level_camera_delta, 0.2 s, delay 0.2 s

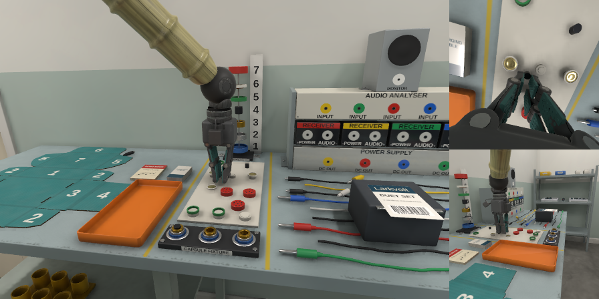R -16 284 656, 1 100 0, 97 -1 -25, 12. Base. Camera 316, -1 31 95, 100 3 0

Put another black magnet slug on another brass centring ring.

R499476491500499500498 B500500500
